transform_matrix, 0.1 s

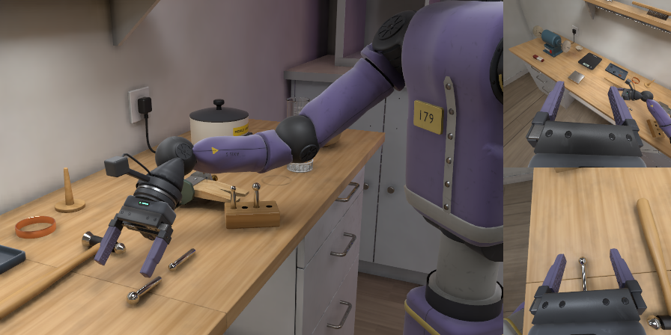R 538 -74 61, 56 53 -64, 70 -71 1, 68. L 364 231 437, 93 -25 -27, -25 -97 2, 68. Camera 602 616 423, -33 -89 -32, -94 34 0
right matrix: 0.447 0.701 0.556 0.538 0.455 -0.713 0.533 -0.074 0.770 0.014 -0.638 0.061; gripper: 0.068
left matrix: 0.270 -0.252 0.929 0.364 -0.046 -0.968 -0.249 0.231 0.962 0.025 -0.273 0.437; gripper: 0.068

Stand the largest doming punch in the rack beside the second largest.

right matrix: 0.453 0.706 0.544 0.534 0.455 -0.708 0.540 -0.062 0.766 0.003 -0.642 0.051
left matrix: 0.269 -0.252 0.930 0.365 -0.047 -0.967 -0.249 0.231 0.962 0.023 -0.272 0.437
